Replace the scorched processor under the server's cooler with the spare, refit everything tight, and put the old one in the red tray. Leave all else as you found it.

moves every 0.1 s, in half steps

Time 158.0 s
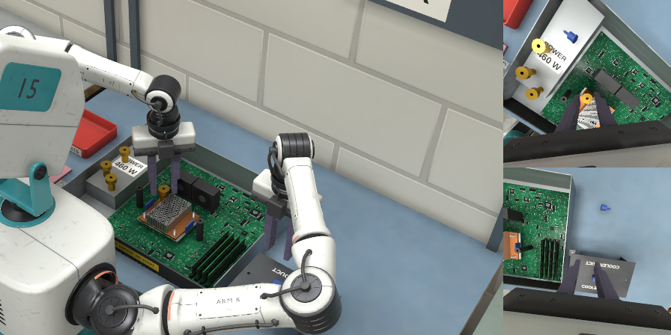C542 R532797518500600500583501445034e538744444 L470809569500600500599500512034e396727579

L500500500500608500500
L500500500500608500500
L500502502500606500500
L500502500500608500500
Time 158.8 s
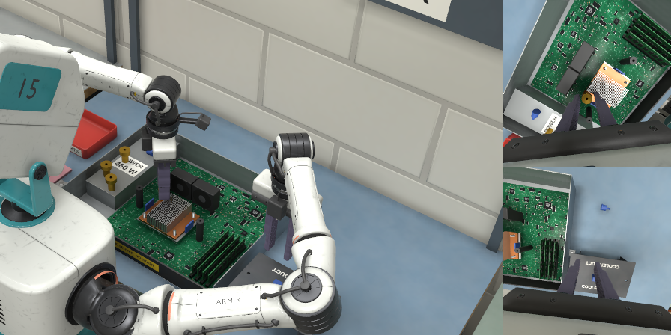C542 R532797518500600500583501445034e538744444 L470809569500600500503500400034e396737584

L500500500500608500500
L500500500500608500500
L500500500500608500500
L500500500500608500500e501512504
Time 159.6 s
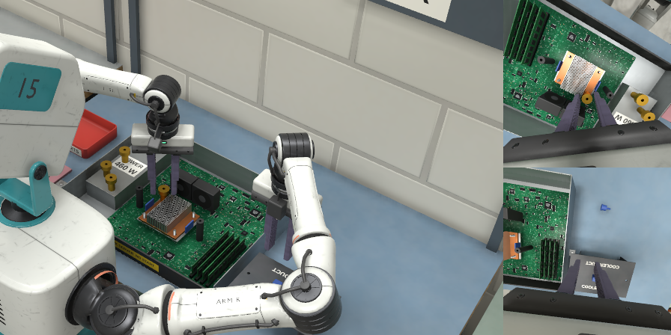C542 R532797518500600500583501445034e538744444 L470809569500600500400500506034e396745587

L500500500500608500500
L500500500500608500500e504508501
L500500500500608500500
L500500498502608500500
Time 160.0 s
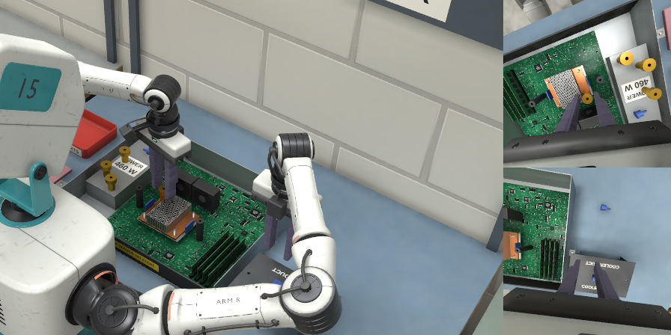C542 R532797518500600500583501445034e538744444 L470809569500600500438500578034e397748588

L500502500502600500500
L500500500500562500500
hold
hold
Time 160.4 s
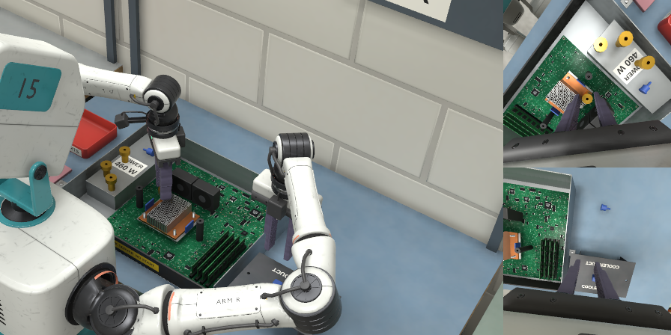C542 R532797518500600500583501445034e538744444 L470809569500600500471500596034e397750589

hold
L500500500500500500466
hold
hold
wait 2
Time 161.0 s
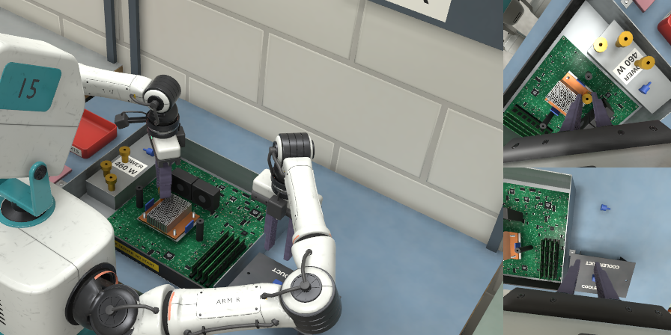C542 R532797518500600500583501445034e538744444 L470809569500600500471500596023e397750589

hold
L500500498500476500500
L500498498500432500500
L500498500500402500500
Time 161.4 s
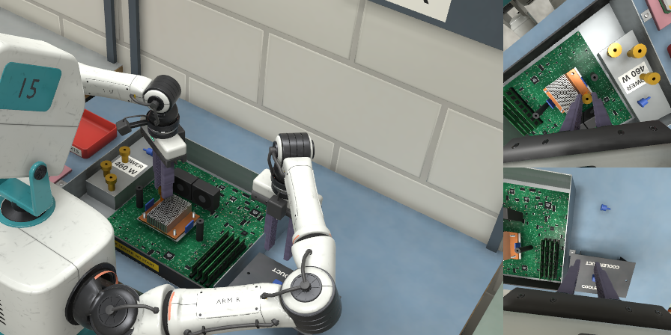C542 R532797518500600500583501445034e538744444 L470809569500600500440500580023e397749588

L500496500500392500500e499482496
L500496500500392500500
L500496500500392500500
L500496500500392500500e497480495
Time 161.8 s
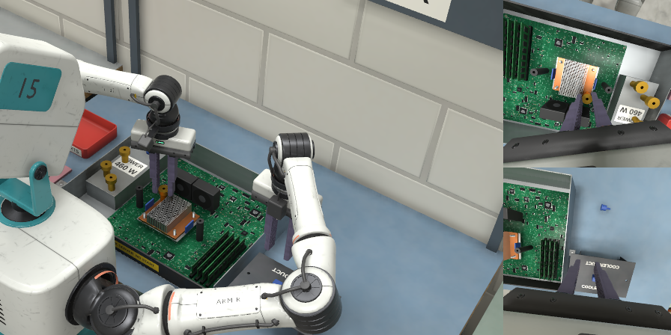C542 R532797518500600500583501445034e538744444 L470809569500600500400500510023e397746588

L500496500500392498500
L500496500500392498500
L500496500500392500500
L500496500500390500500
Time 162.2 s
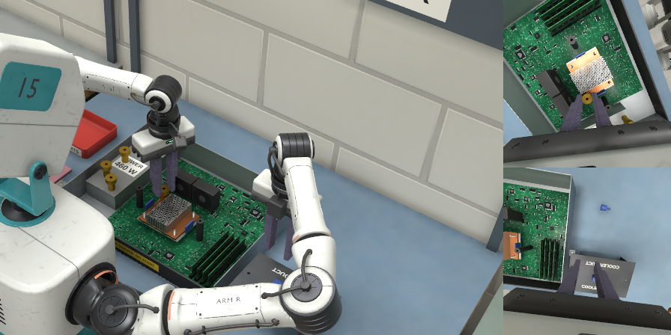C542 R532797518500600500583501445034e538744444 L470809569500600500426500433023e397742586

L500496500500390498500e498476491
L500496500500392498500
L500496500500392500500
L500496500500392500500
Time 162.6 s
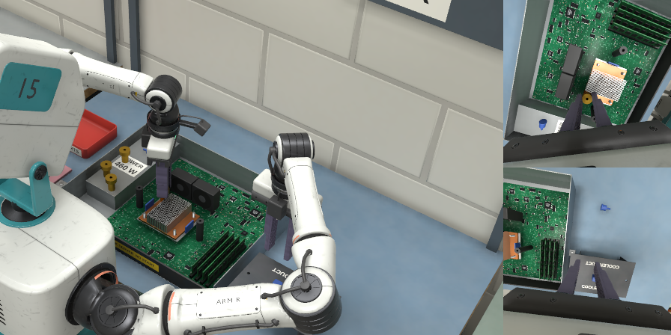C542 R532797518500600500583501445034e538744444 L470809569500600500500500400023e396738585

L500496498500392500500
L500496498500392500500e499474487
L500496498500392500500
L500496498500392500500
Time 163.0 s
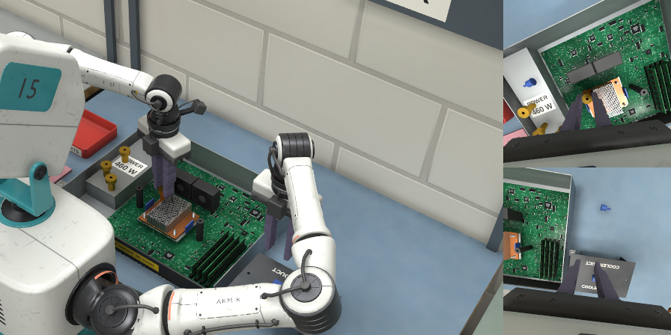C542 R532797518500600500583501445034e538744444 L470809569500600500574500433023e396734583

L500496498500392500500
L500496498500392500500
L500496498500392500500
L500496498502392500500e501468480
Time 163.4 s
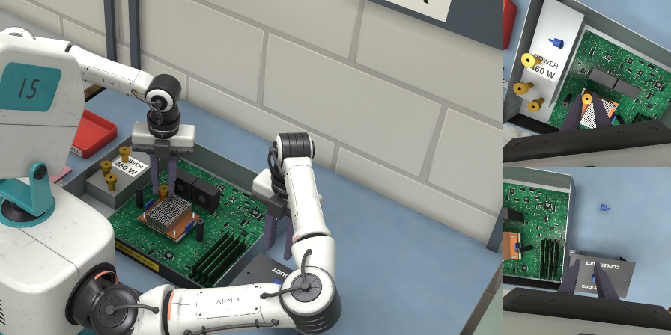C542 R532797518500600500583501445034e538744444 L470809569500600500600500509023e396729580

L500496498500392500500
L500496498500392500500
L500496498500392500500
L500496498500418500500
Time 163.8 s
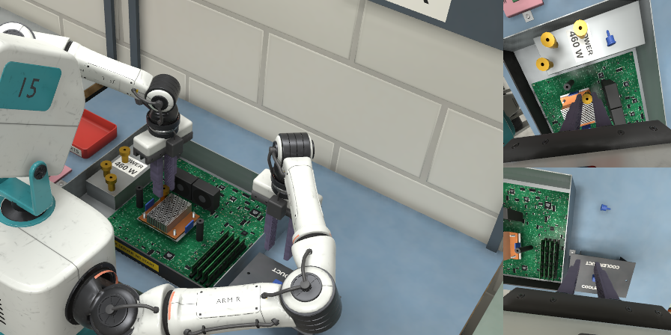C542 R532797518500600500583501445034e538744444 L470809569500600500562500578023e397723576

L500496498500462500500
L500496498500490500500
hold
hold
L500498498500502500511
